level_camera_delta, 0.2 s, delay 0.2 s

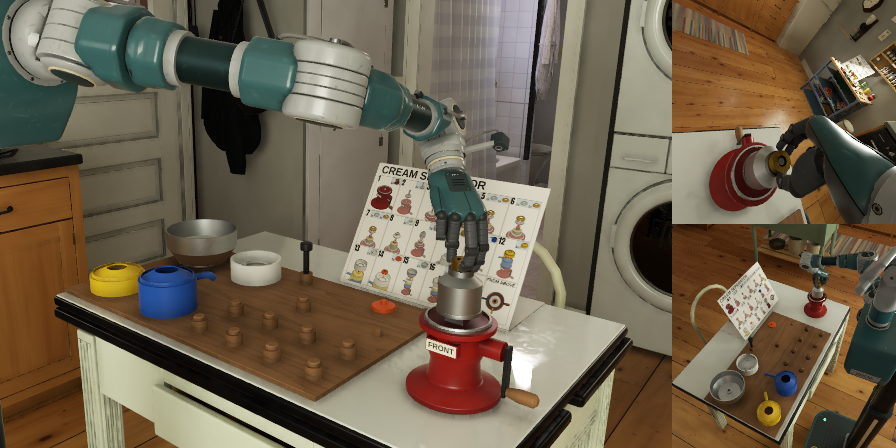R 204 332 984, 0 100 0, 21 0 -98, 29, tips 5 24 123, 24 67 125, 6 67 125, -10 42 56, -22 42 51. Camera 1329, 0 27 96, 100 -2 0

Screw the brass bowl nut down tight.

R492474506500497501533t510481501i500520501m500519501r500498506l500498505
